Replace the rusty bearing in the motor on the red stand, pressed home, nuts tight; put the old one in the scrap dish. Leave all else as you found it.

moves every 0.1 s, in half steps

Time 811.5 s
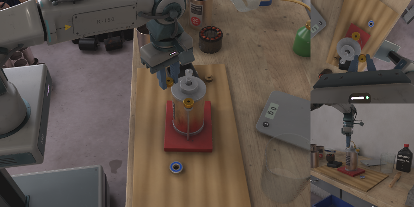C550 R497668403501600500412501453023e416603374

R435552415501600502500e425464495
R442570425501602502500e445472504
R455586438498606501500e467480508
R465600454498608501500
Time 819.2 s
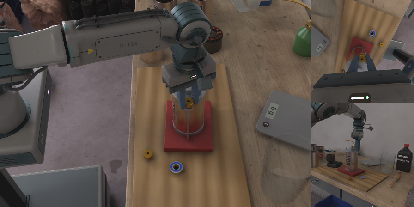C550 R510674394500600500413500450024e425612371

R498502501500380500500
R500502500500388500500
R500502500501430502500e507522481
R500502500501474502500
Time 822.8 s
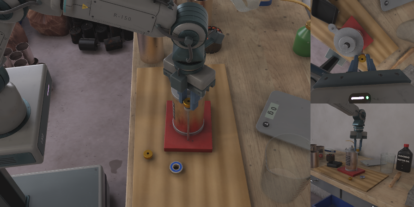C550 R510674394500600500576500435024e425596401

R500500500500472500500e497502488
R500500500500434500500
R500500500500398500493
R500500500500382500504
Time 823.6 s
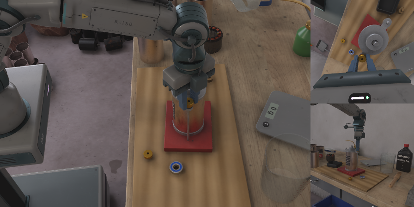C550 R510674394500600500574500568023e424598393

R498500501500378500500
R498500501500378500500
R498500501500380500500e499514469
R498502501500380500500
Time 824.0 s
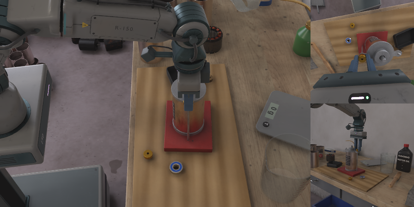C550 R510673394500600500493500600023e424601386

R498502501500378500500
R498502501500378500500e502520466
R498502501500380500500
R498502501500380500500
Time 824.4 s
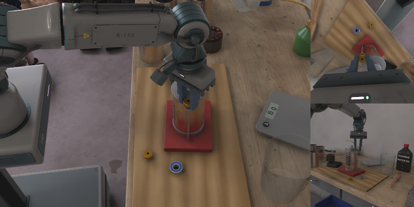C550 R510673394500600500418500557023e424605380

R498502501500378500500e504524465
R498502501500378500500
R498502501501378502500
R498502501501380502500e507530469
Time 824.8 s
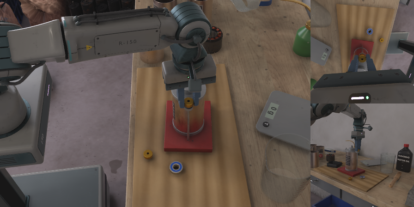C550 R510673394500600500404500471023e425610373

R498502501500380500500
R498502501500378500500
R498502501501386502500e508532472
R498502501501428502500
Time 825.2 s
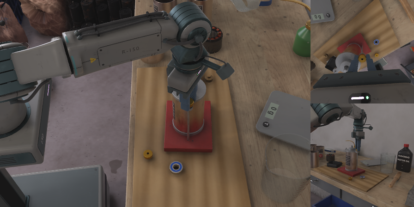C550 R510673394500600500457500410023e426616367

hold
R498502501500496500500
hold
hold
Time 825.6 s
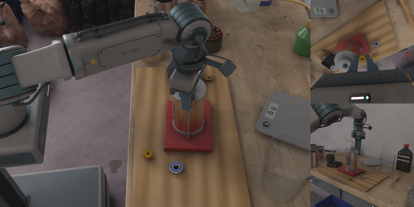C550 R510673394500600500462500408023e426617366

R498502501500512500510
R498502501500530500508
R498502501500568500500
R501500502500602500500e496478522
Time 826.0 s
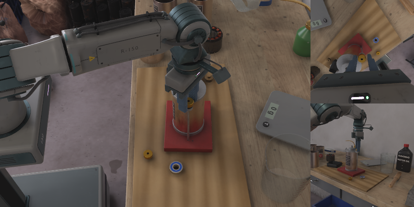C550 R510674394500600500432500427031e426615368

R501498502500618500500
R502498499500620500500
R500498500500622500500
R500500500500622500500e496476528
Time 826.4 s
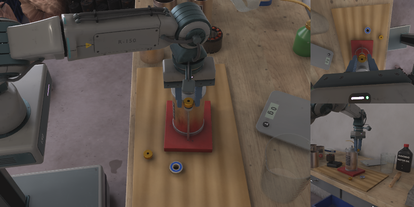C550 R510673394500600500400500507031e424609374

R500500500500620500500
R499500498500620500500
R500498500500622500500
R500498500500622500500e498482530
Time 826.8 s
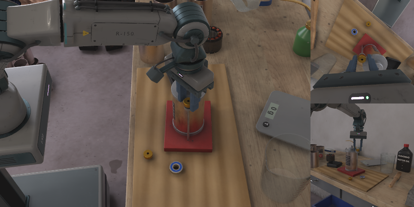C550 R510673394500600500443500582031e424604381

R500500500500620500500
R500502500500620500500
R501498502500620500500e500486529
R500498500500622500500
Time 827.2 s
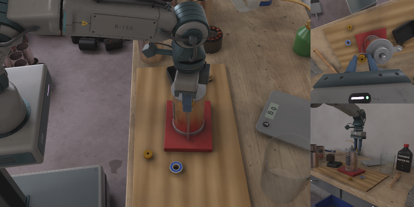C550 R510673394500600500529500596031e424600387

R499500498500622500500
R500500500500620500500
R501500502500620500500e501492523
R500500500500620500500
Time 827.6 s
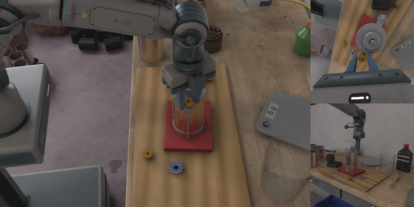C550 R510674394500600500593500537031e424598394

R499500498500622500500
R500498500500622500500
R501500502500620500500e501496523
R500500500500612500500
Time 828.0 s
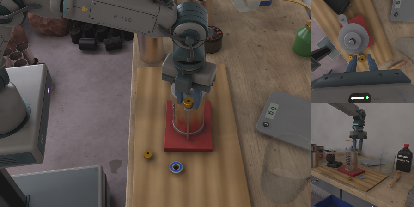C550 R510674394500600500587500452031e424597399

R499500498500572500500
R500498500
hold
R500500500
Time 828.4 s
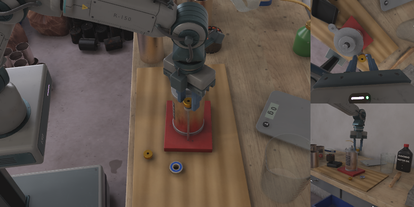C550 R510673394500600500575500434031e425597401

R500500500500498500487
R500500500500488500500
R500500500500472500500
R500500500500434500500
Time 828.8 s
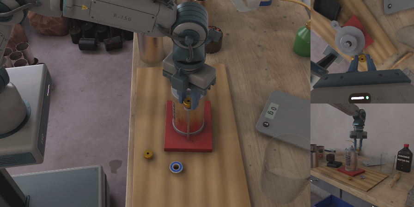C550 R510673394500600500585500447024e425597401

R500500500500398500493e497504476
R500500500500382500500
R500500500500380500500
R500500500500380500500
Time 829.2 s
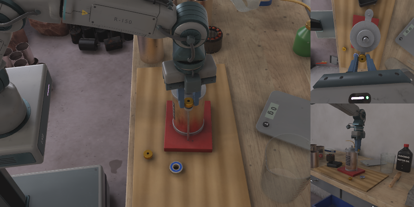C550 R510673394500600500596500529024e424598396

R500500500500380500500e497510470
R500500500500378500500
R498502501500378500500
R498502501500380500500
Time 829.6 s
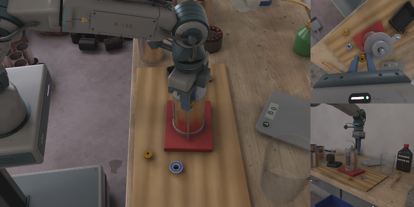C550 R510673394500600500537500593024e424599390

R498502501500380500500e500514465
R498502501500378500500
R498502501500378500500
R498502501501380502500
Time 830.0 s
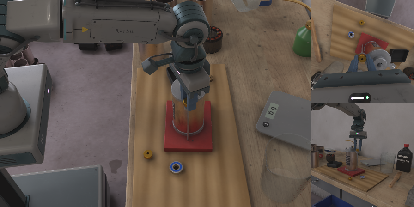C550 R510673394500600500450500587024e423602383

R498502501501380502500e504524465
R498502501500378500500
R498502501500378500500
R498502501500378500500e507526467
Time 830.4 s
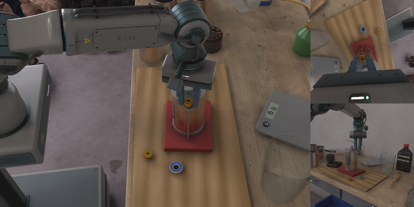C550 R510673394500600500401500515024e424607376

R498502501500378500500
R498502501501380502500
R498502501501380502500e509532468
R498502501500378500500
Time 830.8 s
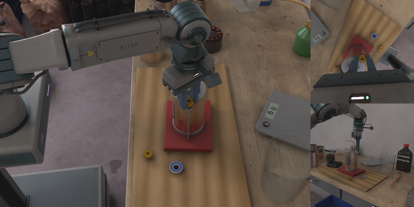C550 R510673394500600500426500432024e425613370

R498502501500386500500
R498502501500428500500
hold
hold
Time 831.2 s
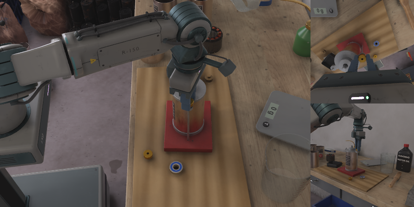C550 R510673394501600500461500408024e426616366

hold
R498502501501512502510
R498502501501530502507e501500504
R498502501500568500500
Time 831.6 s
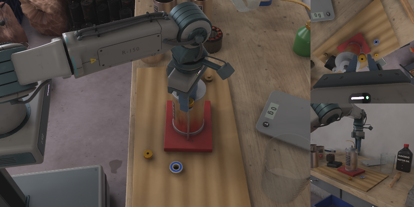C550 R510673394500600500447500415031e426616367

R500500500500602500500
R501498502500618500500e493470527
R501500502500620500500
R500500500500620500500
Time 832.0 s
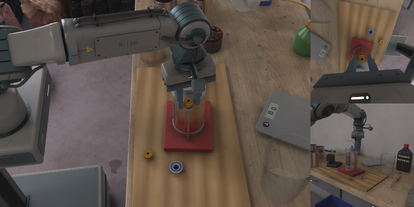C550 R510673394500600500401500484031e425610372

R500498500500622500500e496476530
R500498500500622500500
R499500498500620500500
R500500500500620500500
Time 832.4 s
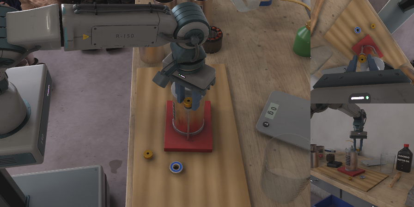C550 R510673394500600500426500567031e424605379

R500500500500622500500e500482529
R502500499500622500500
R500500500500620500500
R501498502500620500500
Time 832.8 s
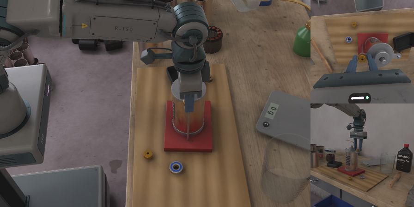C550 R510673394500600500507500600031e423601386

R498498501500620500500e502490527
R499500498500620500500
R499500498500622500500
R501498502500622500500
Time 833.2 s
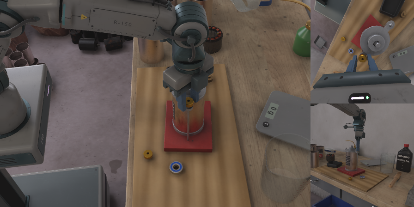C550 R510673394500600500582500557031e424599392

R501500502500620500500e502492522
R500500500500620500500
R499500498500622500500
R500500500500622500500
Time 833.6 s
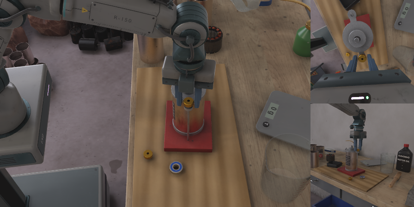C550 R510673394500600500596500471031e424597398

R501500502499612498500
R500500500499570498500
R500498500500526500500
hold
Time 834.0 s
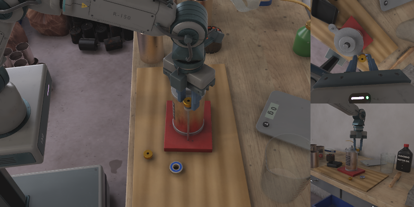C550 R510673394500600500575500434031e425596402

hold
R498502501500488500488
R498500501500470500500e498502486
R500500500500434500500
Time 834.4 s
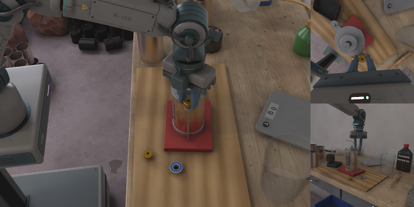C550 R510673394500600500585500447024e424596400

R500500500500398500500
R500500500500382500500
R500500500500380500493
R500500500500378500504e497508470
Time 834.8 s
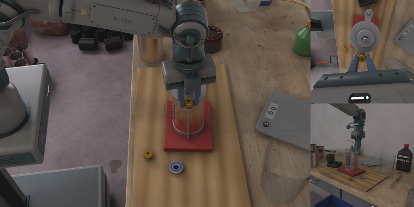C550 R510673394500600500596500529023e424597396

R500500500500378500500
R500500500500380500500
R500500500500380500500e499512469
R498500501500378500500
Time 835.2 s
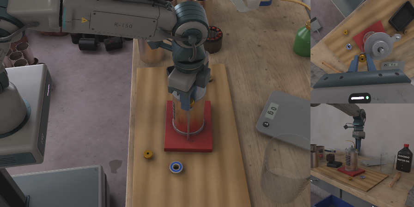C550 R510673394500600500537500593023e424599390

R498500501500378500500
R498500501500380500500
R498500501500380500500e502520466
R498500501500378500500
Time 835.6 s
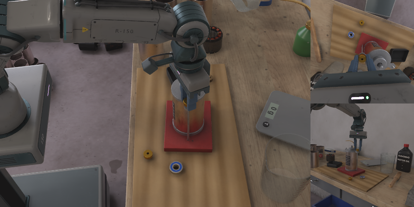C550 R510673394500600500450500587023e423603383

R498500501500378500500
R498500501500378500500e505520467
R498500501500380500500
R498502501500380500500
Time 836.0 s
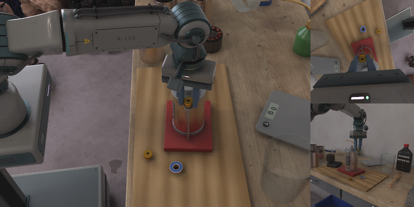C550 R510673394500600500401500516023e424607376

R498502501500378500500e507530467
R498502501500378500500
R498502501500380500500
R498502501500380500500e510532470
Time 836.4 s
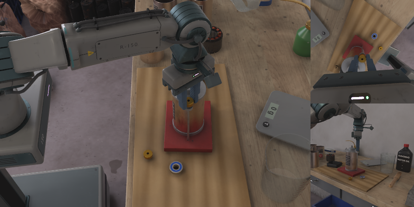C550 R510673394500600500426500433023e425613370

R498502501500386500500
R498502501500428500500
R498502501500474500500
hold
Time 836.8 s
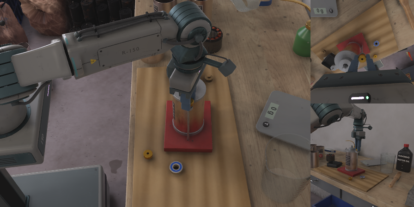C550 R510673394500600500462500408023e426617366

hold
R498502501501512502510
R498502501501530502508
R500500500500568500500e495484512
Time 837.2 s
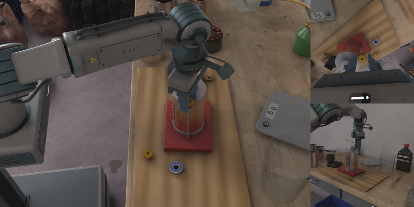C550 R510673394500600500447500415031e426616367

R501500502499602498500
R501500502500618500500
R501500502500620500500e494472529
R500498500500620500500
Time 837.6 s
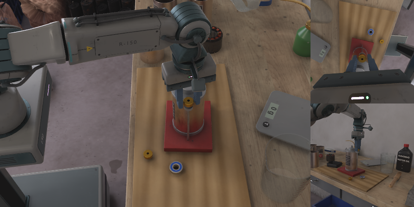C550 R510673394500600500401500484031e425610372

R499498498500622500500
R500498500500622500500e496478530
R500500500500620500500
R500500500500620500500
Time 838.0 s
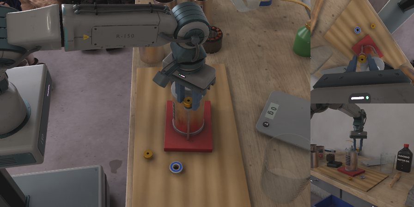C550 R510673394500600500426500567031e424605379

R500498500500622500500
R500498500500622500500e500484529
R500500500500620500500
R500500500500620500500
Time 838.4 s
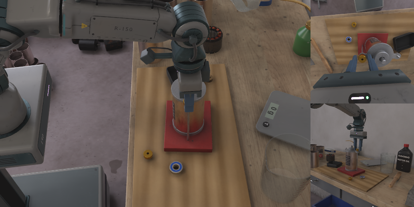C550 R510673394500600500507500600031e423601386

R500500500500620500500
R500500500500620500500e501490525
R500500500500622500500
R500500500500622500500
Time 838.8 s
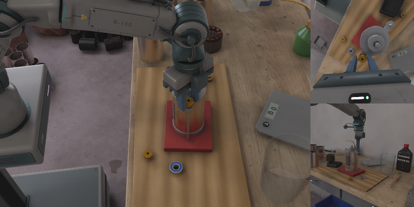C550 R510673394500600500582500557031e424599392

R500500500500620500500
R500498500500620500500e502494520
R500498500500622500500
R500500500500622500500
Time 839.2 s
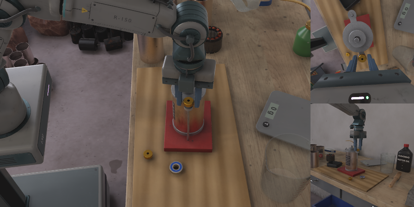C550 R510673394500600500596500471031e424597398

R500500500500612500500
R500500500499570498500
R500500500499526498500
hold
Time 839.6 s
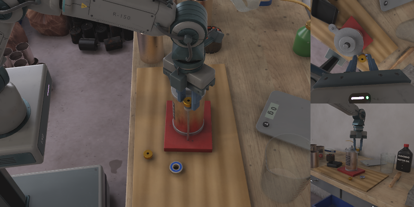C550 R510673394500600500575500434031e424596401

hold
R500500500500488500469
R499500498500470500500
R499500498500434500500
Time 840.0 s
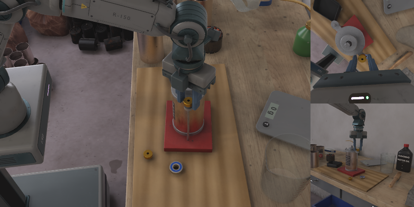C550 R510673394500600500585500447031e424596401

R500500500501400502500e498506473
R500500500500382500500
R500500500500378500500
R500500500500378500500
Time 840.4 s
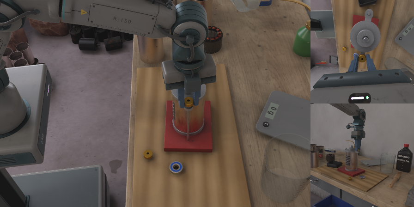C550 R510673394500600500595500530023e424597396

R498500501500380500500e499512469
R498500501500380500500
R498500501501378502500
R498500501498378501500
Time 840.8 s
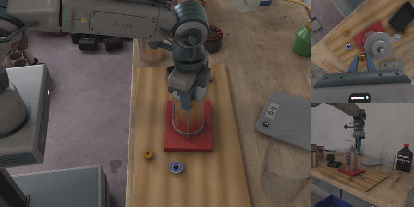C550 R511673394500600500536500593023e423600390

R498500501500380500500e500514466
R498500501501380502500
R498500501501378502500
R498500501500378500500e503518468
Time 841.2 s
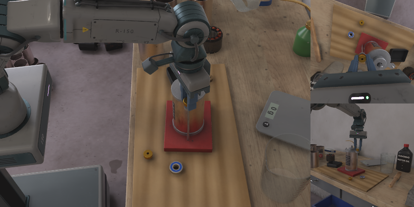C550 R511673394500600500450500587023e424603383

R498500501500380500500
R498502501500380500500
R498500501500378500500e504524465
R498500501500378500500
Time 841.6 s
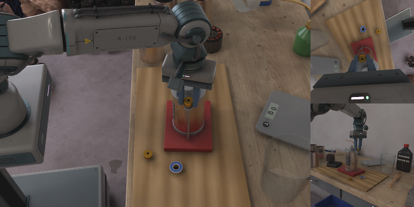C550 R510673394500600500401500515023e424607376

R498500501500380500500
R498498501500380500500e505528469
R498498501500378500500
R498496501500378500500
